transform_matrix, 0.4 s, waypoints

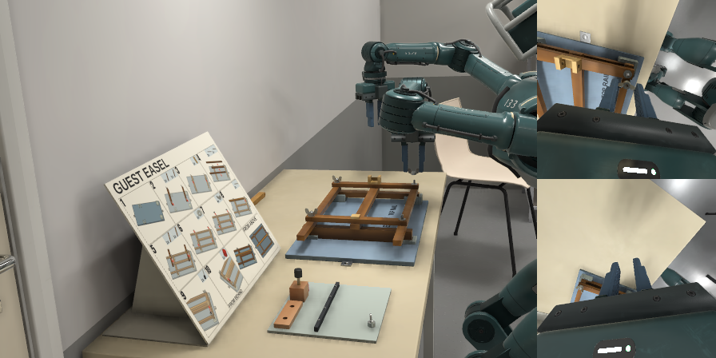R 482 -283 975, 0 -1 -100, -77 -64 1, 24. L 352 -57 893, -1 1 -100, -100 1 1, 29. Base. Camera 214 1632 1323, 30 -92 -26, -95 -29 -6
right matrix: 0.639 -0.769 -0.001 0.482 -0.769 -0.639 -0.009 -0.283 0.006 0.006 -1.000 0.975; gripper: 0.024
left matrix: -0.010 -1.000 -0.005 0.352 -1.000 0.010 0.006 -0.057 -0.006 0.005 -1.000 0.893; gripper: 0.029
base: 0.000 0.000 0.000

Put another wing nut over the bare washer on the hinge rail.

left matrix: -0.010 -1.000 -0.004 0.352 -1.000 0.010 0.004 -0.057 -0.004 0.005 -1.000 0.887; gripper: 0.000
